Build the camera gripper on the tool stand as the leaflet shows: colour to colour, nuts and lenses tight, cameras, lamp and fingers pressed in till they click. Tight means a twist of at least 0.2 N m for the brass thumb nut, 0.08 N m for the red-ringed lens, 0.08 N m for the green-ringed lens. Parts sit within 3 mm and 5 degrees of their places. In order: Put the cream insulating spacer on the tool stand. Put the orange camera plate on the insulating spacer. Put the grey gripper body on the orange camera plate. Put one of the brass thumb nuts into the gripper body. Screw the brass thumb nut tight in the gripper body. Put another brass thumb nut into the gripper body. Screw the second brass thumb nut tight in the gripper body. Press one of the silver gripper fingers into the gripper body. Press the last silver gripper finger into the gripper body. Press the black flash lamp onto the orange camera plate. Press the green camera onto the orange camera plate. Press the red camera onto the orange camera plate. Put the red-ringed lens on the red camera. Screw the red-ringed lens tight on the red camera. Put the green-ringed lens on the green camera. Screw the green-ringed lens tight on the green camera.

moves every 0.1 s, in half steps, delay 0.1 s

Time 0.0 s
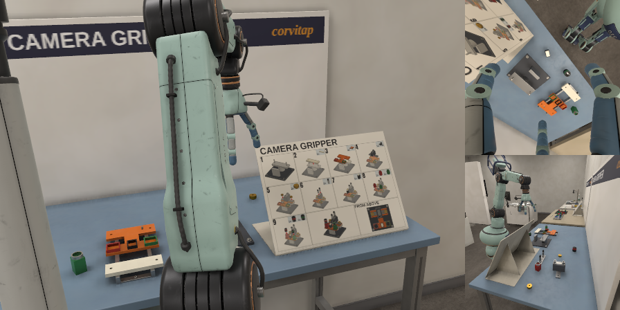C517 R497565481499600500418500443142t500418647i571541647m429541647e488493395

hold
B500499500
B501496498
B502493496
B503489494
B504485493
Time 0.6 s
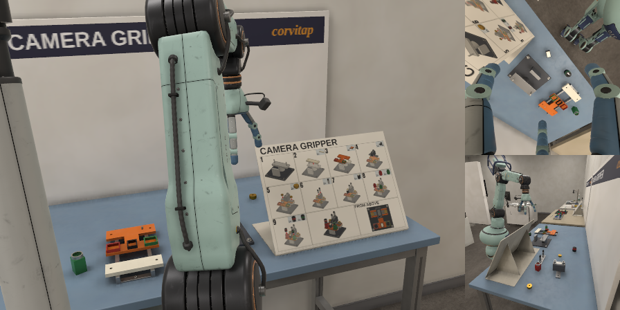C517 R499565482499600500418500443142t500418647i571541647m429541647e490493397

B505482492
B505479490
B506476488
B506474487
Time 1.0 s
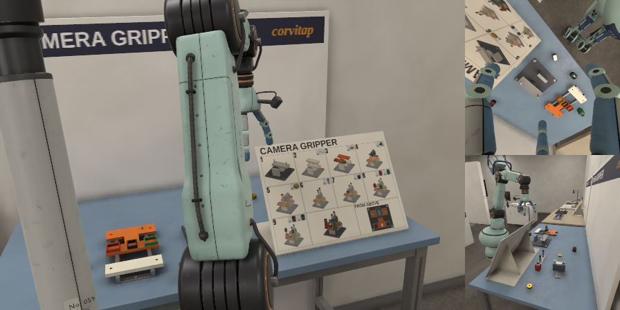C517 R508565488499600500416500446142t500418647i571541647m429541647e497493404

B507471486
B508469485
B508467484
B509465483
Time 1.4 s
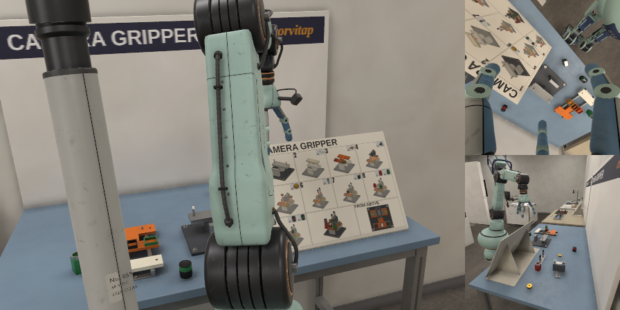C517 R522565498499600500414500449142t500418647i571541647m429541647e508493414

B509463482
B509462481
B509461481
B509462481
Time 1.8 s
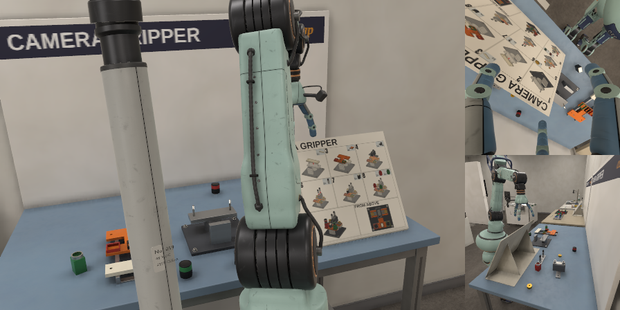C517 R541565508499600500411500454142t500418647i571541647m429541647e522493426

B509462481
B510462482
B510462482
B509463482
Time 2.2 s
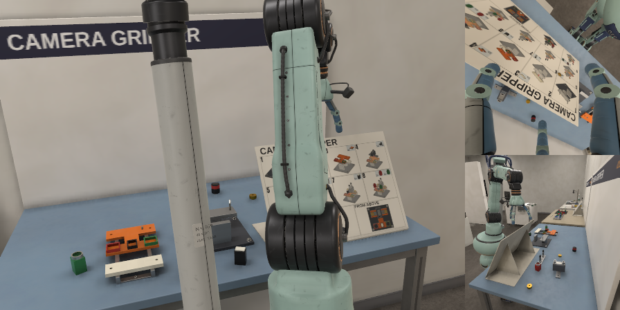C517 R560565518499600500409500459142t500418647i571541647m429541647e537493437

B508465483
B508467484
B508469484
B507471485
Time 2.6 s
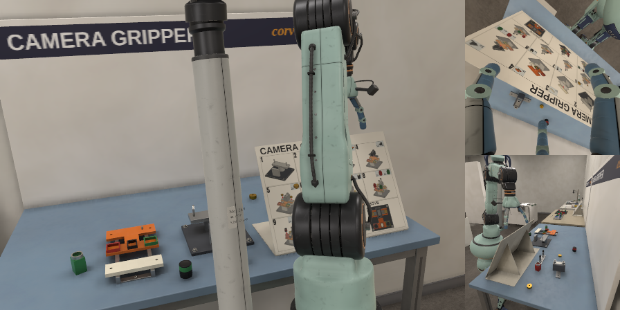C517 R578565526499600500407499464142t500418647i571541647m429541647e550493445

B507473487
B506476489
B505479490
B504482491
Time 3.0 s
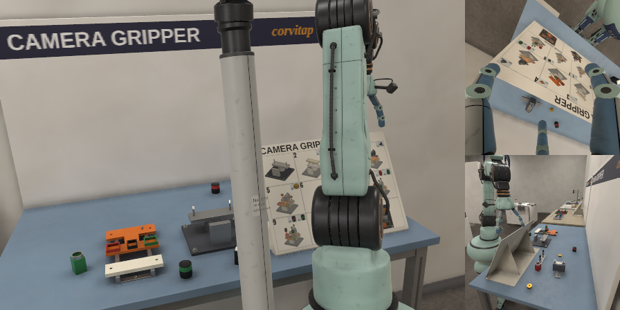C517 R592565531499600500405499468142t500418647i571541647m429541647e560493451

B504486493
B503489495
B502493496
B501496498
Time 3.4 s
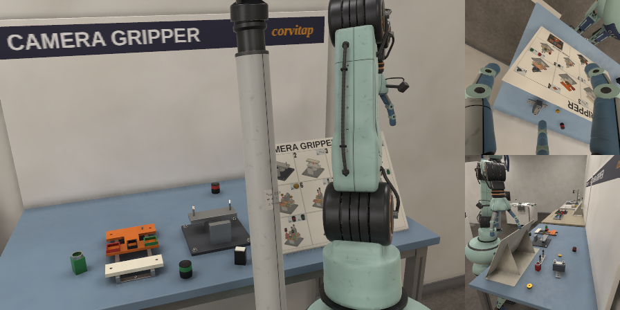C517 R599565533499600500405499470142t500418647i571541647m429541647e565493454

hold
hold
hold
E510510
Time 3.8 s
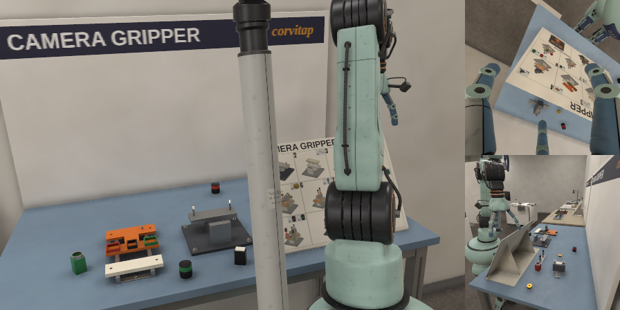C517 R600565533499600500405500470142t500418647i571541647m429541647e565493454

E532532
E557557
E567567
E555555
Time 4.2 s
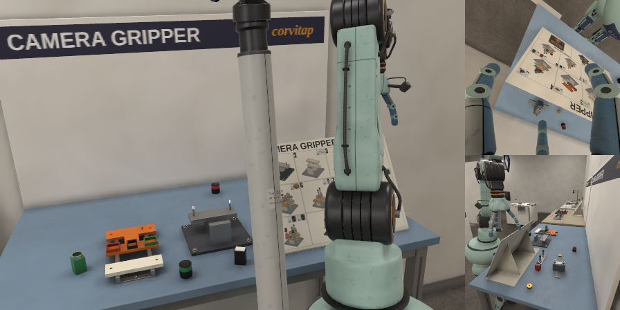C517 R600565533499600500405500470142t500418647i571541647m429541647e565493454

hold
hold
hold
hold
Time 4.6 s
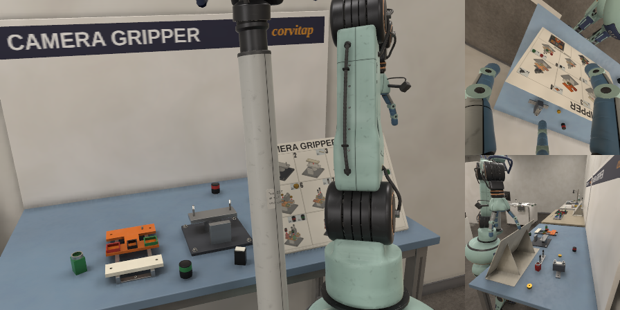C517 R600565533499600500405500470142t500418647i571541647m429541647e565493454

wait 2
Rt500501500i499500500m501500500
R495496497500502500500t500512500i490494500m510494500
R488492495
R472494489500506500500t500511499i491495499m509495499
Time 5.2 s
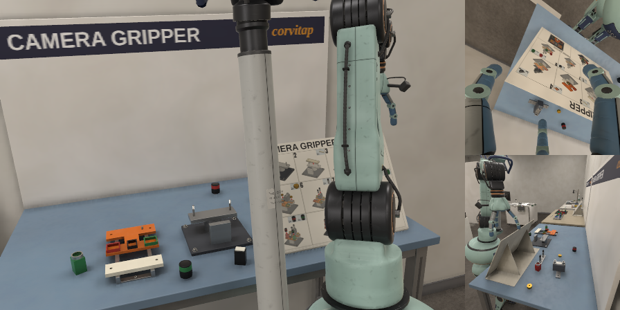C517 R599564533499600500404500471129t500428647i563536647m437536647e565492454

R456496483500512500500t500507499i491495499m509495499
R437498475500518500500t500506500i490495500m510495500
R423498469500520500500t500505500i490494500m510494500
R410500464500522500500t500506500i489494500m511494500
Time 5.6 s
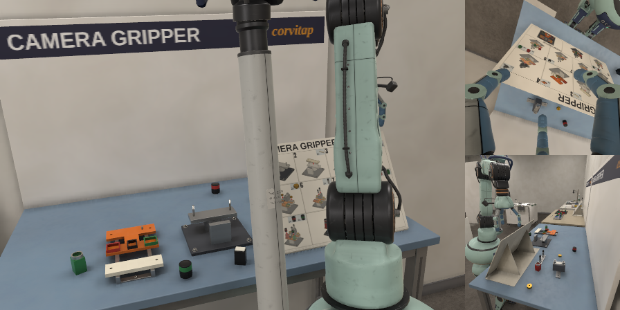C517 R586564528500600501402500483107t500436647i552530647m448530647e560490445

R405502462501526502500t500507500i490494500m510494500
R402502460499526502500t500508500i496497500m504497500
R400500461499526502500t500508500i496497500m504497500
R403500462499526502500t500508500
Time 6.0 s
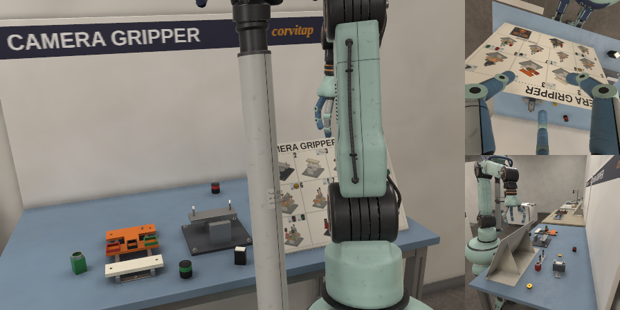C517 R565564519500600501400500502089t500445647i544525647m456525647e557488433

R400500461501526502500t500499500i496498500m504498500
R400502461500526500500t500510500i482490497m518490497
R400502461499526502500t500502500i497498500m503498500
R401502463499526502500t500517498i485491497m515491497
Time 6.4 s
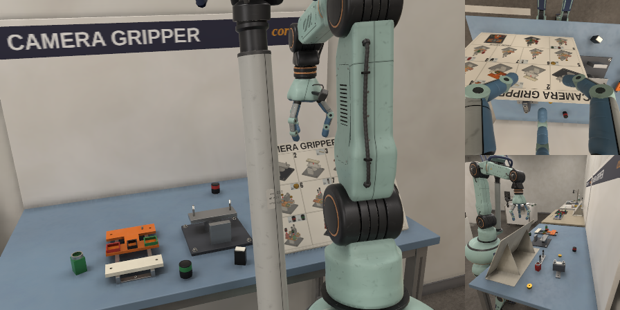C517 R543564510501600501402501522066t500452647i533519645m467519645e559487426

R401500463499526502500t500499500i509505501m491505501
R400502461499526502500t500498500i508505501m492505501
R400504461499526502500
R401508463499526502500
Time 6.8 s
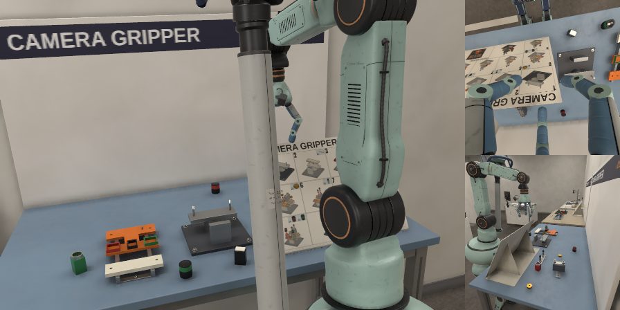C517 R522565501501600500409501541077t500452646i540523647m460523647e563487427

R399514463501526502500
R403528462501524504500
R408540465499524504500
R412550466499522502500
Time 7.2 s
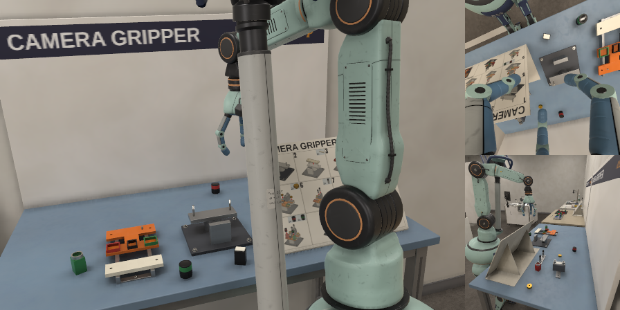C517 R501570493501600501418500557080t500452646i541524647m459524647e561488433

R414558467499522502500
R414564467499522502500
R419562468499520502500
R417562469499522502500
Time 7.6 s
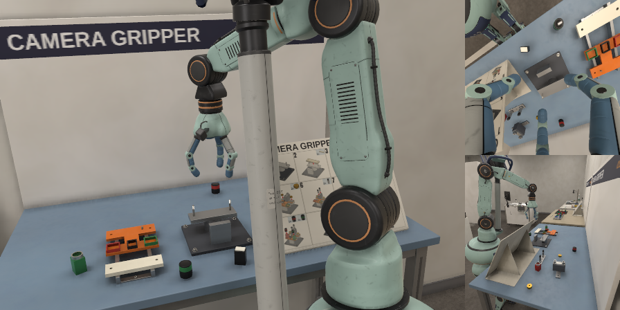C517 R483583485501600500428500570080t500452646i542524647m459524647e551490442

R417562469501522502500
R417562469501520502500
R417562469499520502500
R419562468499522502500
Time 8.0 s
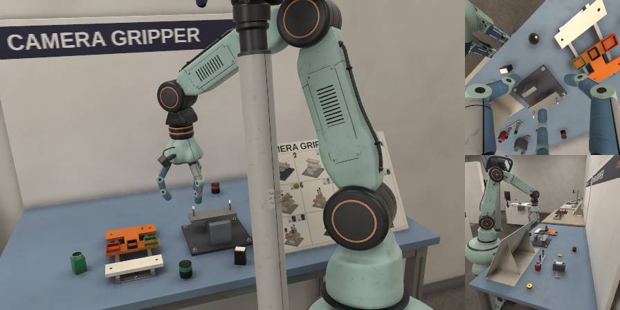C517 R465596478501600500441501580080t500452646i542524647m458524647e536494448

R417562469501522502500
R417562469501522502500
R416564467501522502500
R421560469501520502500
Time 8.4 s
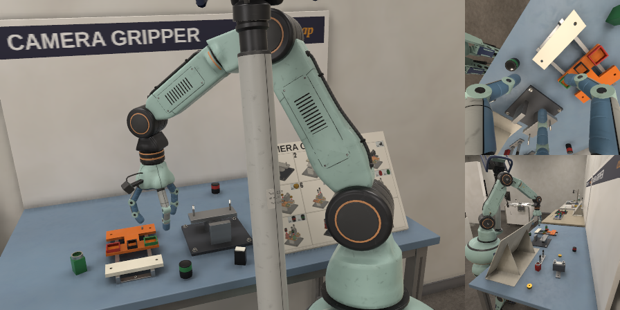C517 R447609471501600500455500589080t500452646i542524647m458524647e518502450

R426556472499518502500
R435550476499516502500
R447544481501514502500
R461538486501510502500
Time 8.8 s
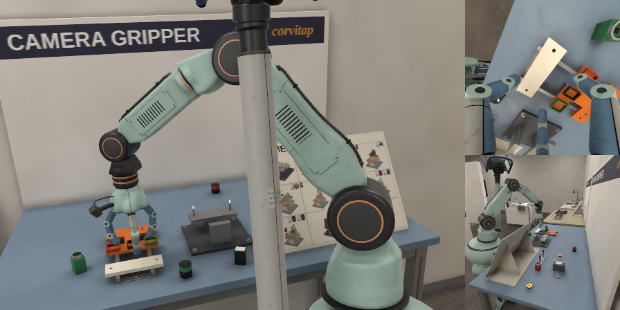C517 R433620465501600500467500594080t500452646i542524647m458524647e505512450

R472532489501506502500
R484524494501504502500
R494516500
hold
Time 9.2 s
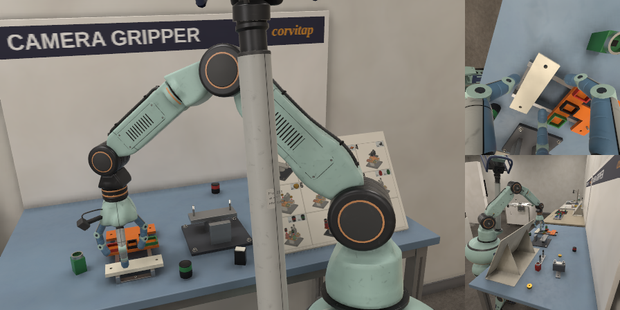C517 R429625464500600500470500595080t500452646i542524647m458524647e501515450

hold
R500500500
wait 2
R503506495
R504514493
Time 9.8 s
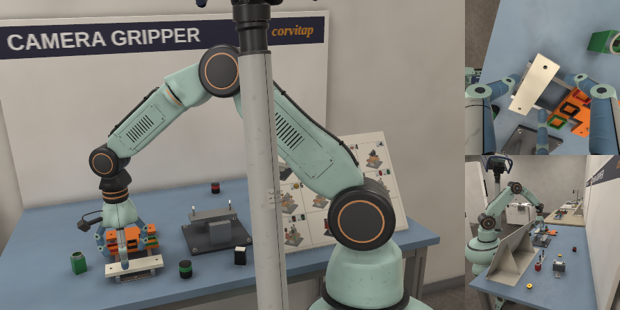C517 R430626463500600500470500595080t500452646i542524647m458524647e501515450

R502522493
R501524498
R500520500499500502500
R500512500
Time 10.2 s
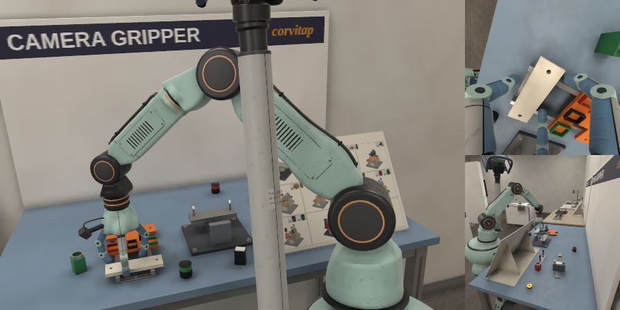C517 R430631463499600500470500595080t500452646i542524647m458524647e499517451

R500504500500500500500
hold
hold
Rt500512500i490494500m510494500
hold
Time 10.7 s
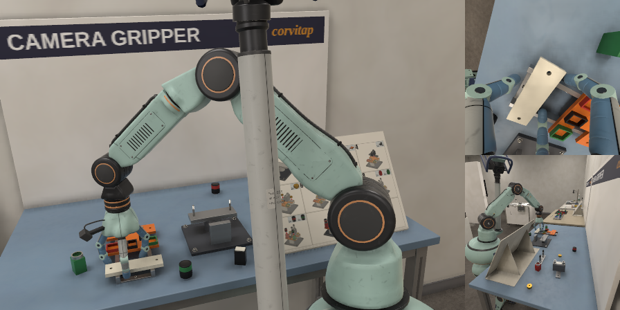C517 R430631463499600500470500595080t500452646i541524647m459524647e499517451

Rt500512500i490494500m510494500
Rt500501500i498499500m502499500
Rt500506499i492495498m508495498
Rt500513496i485490494m515491494
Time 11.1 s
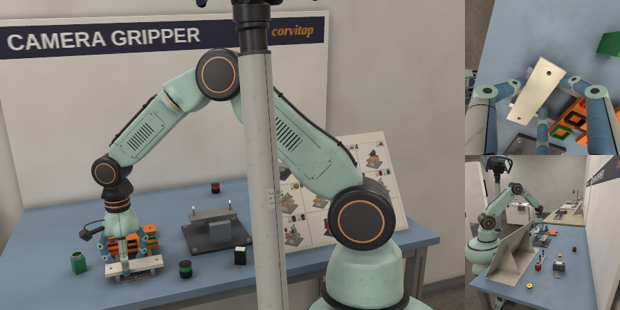C517 R430631463499600500470500595060t500462647i533519647m467519647e499517451

Rt500518494i480488492m520488492
Ri484489494m515489494
R502500499t500520494i486488495m511488496
Ri495487497m505487497
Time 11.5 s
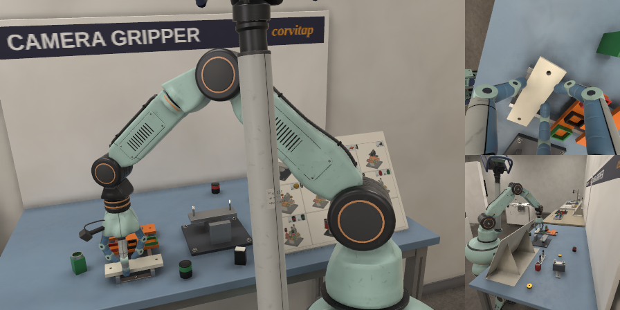C517 R430631463499600500470500595045t500463646i521517644m479518644e499517451

Rt500519495m505486497
Ri496486497m504485497
hold
R500496500t500520494i496486497m504485497
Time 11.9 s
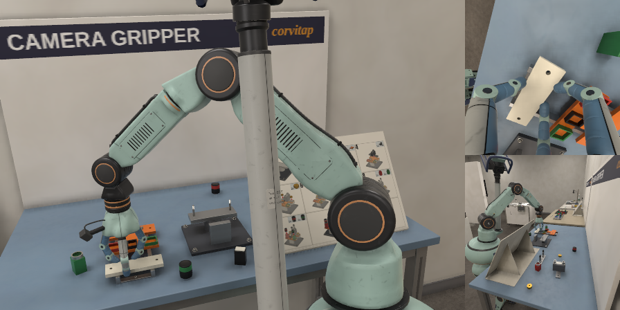C517 R430631463499600500470500595045t500462647i522516644m478516644e499517451

R500490500
R500482500i498486497m503485497
R500478500
R500474500i499485497m502485496
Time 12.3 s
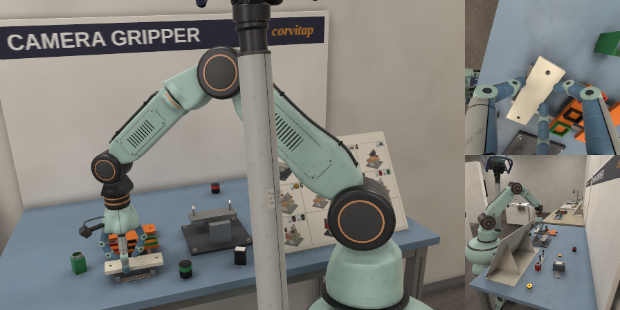C517 R430628463499600500470500595045t500461647i522515644m478516645e500516450

R500474500
R500482500i500485497m501485496
R500490500
hold
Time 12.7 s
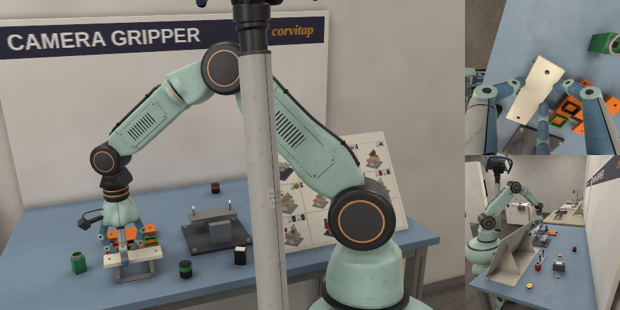C517 R430624463499600500470500595046t500461647i522514644m478515645e502514450

hold
hold
R503494503
R506488509
R518484520
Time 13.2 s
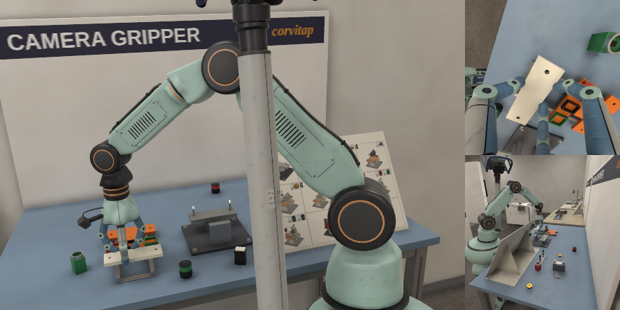C517 R431623463499600500470500595046t500461647i522514644m478515645e503513450

R530482533
R542478549498500499500
R552474561
R561472571
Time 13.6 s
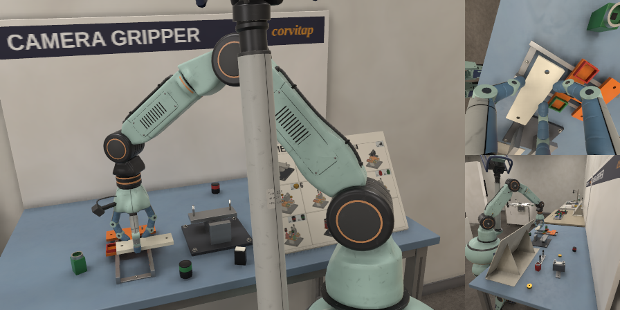C517 R439618473499600499470501595046t500460647i522514644m478515645e510509454

R564470576499502498500
R566468577
R566470577499500496500
R567472579497500497500t500523492m500486497
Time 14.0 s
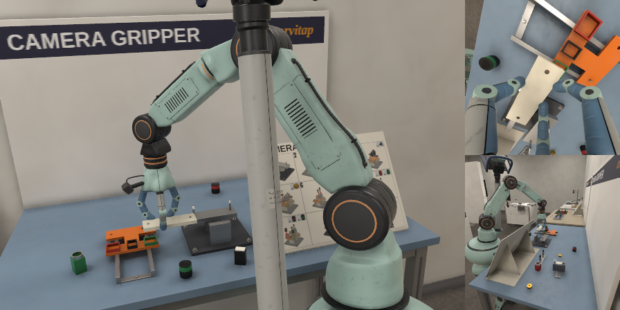C517 R453612490500600498470502596046t500460647i522514644m478515644e520505458

R567476579
R564482576
R561490571499500498500
R554496562
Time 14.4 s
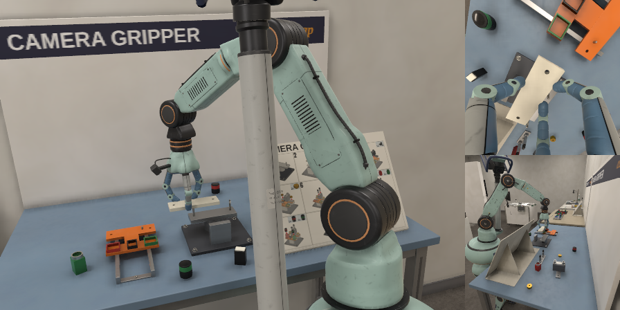C517 R467608507501600496471504596046t500460647i522514644m478515645e527504462

R546502554499500498500
R536506542t500523493i500487498
R527510530
R513514517
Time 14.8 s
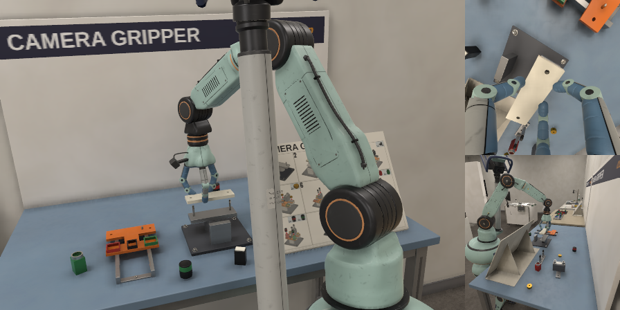C517 R476609517501600496471504595046t500461647i523514645m478515645e529504466

R504512507
R500506500
hold
hold
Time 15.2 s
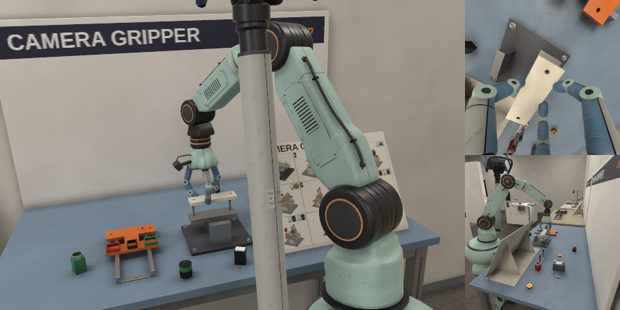C517 R476611517501600496471504596046t500461647i523514645m478515645e529505467

hold
R498502501
R496502501
R496502501501502502500
R496502499
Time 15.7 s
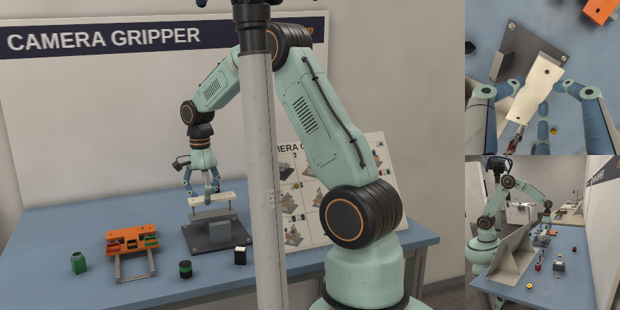C517 R475611518501600496471504596046t500461647i523514645m478515645e529505467

hold
R500500500
hold
hold
R500504500
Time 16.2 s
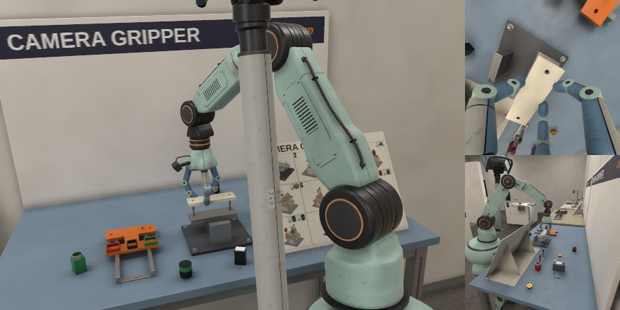C517 R475612517500600496472504596046t500461647i523514645m478515645e528505467

R500508500
R500510500
R500510500
R500508500
